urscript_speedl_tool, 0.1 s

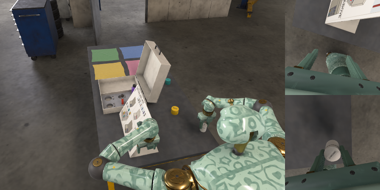R 439 1061 1026, 0 100 0, 94 0 33, 41. L 35 946 738, -5 98 17, 95 0 32, 79. Base. Camera 1160, 1 61 79, 100 -1 0

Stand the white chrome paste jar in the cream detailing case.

speedl(in_tool([-0.161, -0.054, -0.094, -0.01, 0.02, 0.14]), a=5) # right
rq_move(171) # right
speedl(in_tool([0.000, 0.000, 0.000, 0.00, 0.00, 0.00]), a=5) # left
rq_move(71) # left
set_base([0.000, 0.000, 0.00])
